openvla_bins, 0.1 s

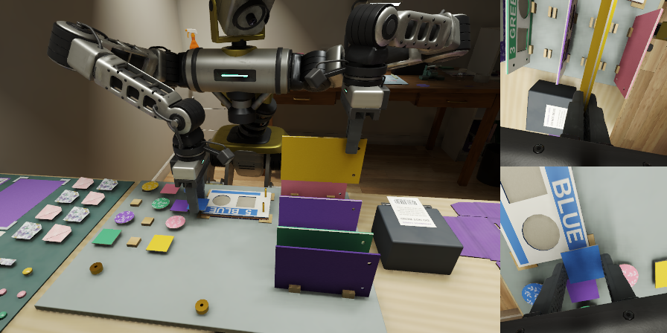R -124 81 673, 2 87 50, -13 49 -86, 43. L 195 -40 550, 2 87 49, 14 -49 86, 3. Base. Camera 445, -2 -87 -49

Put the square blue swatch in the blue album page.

146 126 132 128 128 128 81 128 128 128 128 128 128 1 128 128 128
